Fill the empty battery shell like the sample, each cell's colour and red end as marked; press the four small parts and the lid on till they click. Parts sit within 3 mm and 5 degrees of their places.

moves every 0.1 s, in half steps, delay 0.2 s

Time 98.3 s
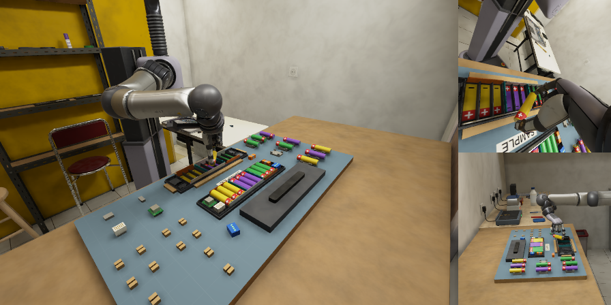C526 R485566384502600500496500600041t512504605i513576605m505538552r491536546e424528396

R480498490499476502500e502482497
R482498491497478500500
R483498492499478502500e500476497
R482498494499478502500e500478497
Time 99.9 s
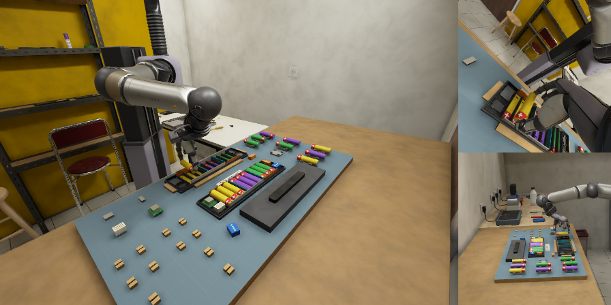C526 R470568376500600500433500574041t512504605i513576605m505538552r491536546e424516395

R494512501
R499508502
hold
hold
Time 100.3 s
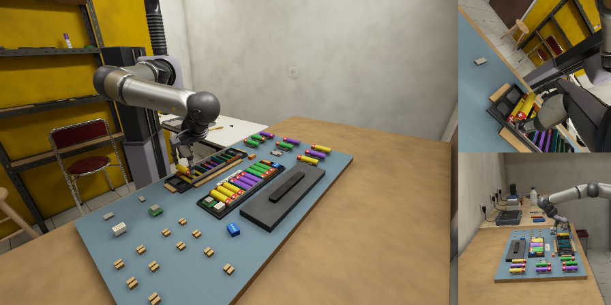C526 R467571375500600500427500568041t512504605i513576605m505538552r491536546e423515395

Rt502512500
hold
hold
hold
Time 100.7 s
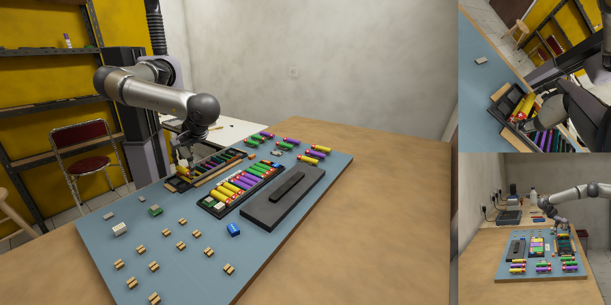C526 R467571375500600500427500568041t512504605i513576605m505538552r491536546e423515395

R502500504
R502504504
R502508504
R502512501t499512500
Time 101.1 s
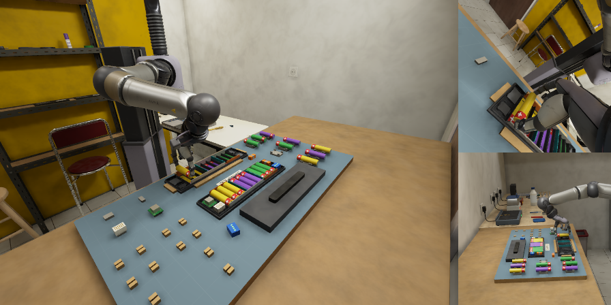C526 R467571375500600500427500568041t513504605i513576605m505538552r491536546e423515395

R502512501498500499500
R502512501
R500508503
R499504502
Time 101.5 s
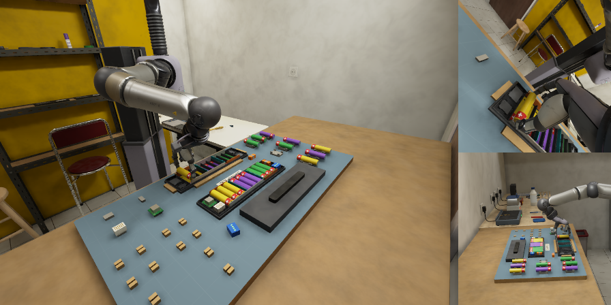C526 R468573375500600500427500568041t512504605i513576605m505538552r491536546e424516395

hold
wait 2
Rt501509500i500492501
Rt500503500i500497500
Rt500499500i500501500
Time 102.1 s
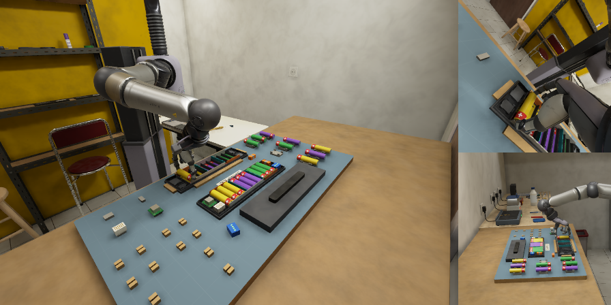C526 R468574375501600500427501568041t512504605i513577606m505538552r491536546e423516395

Rt500498500i500502500
Rt500497500i500503500
Rt500497500
R500500503t500496500i500502500m500499504r500499504
Rm500500505
